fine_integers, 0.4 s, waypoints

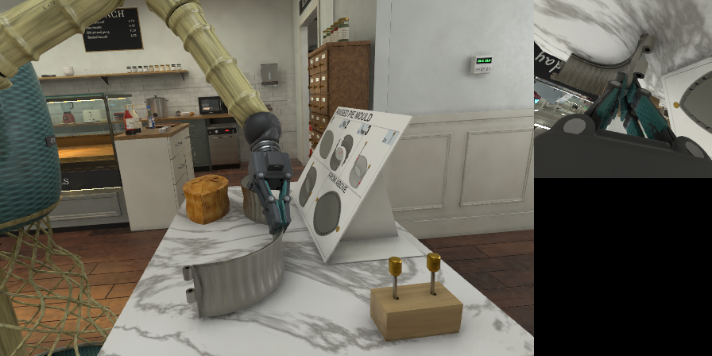R 727 -484 84, -8 -76 -65, 99 0 -13, 4. Camera 585 -1006 316, 22 94 -26, 97 -24 -6
72667,-48361,8449,16899,17979,-9099,440

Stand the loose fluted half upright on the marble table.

72636,-48383,8315,16871,17973,-9159,13
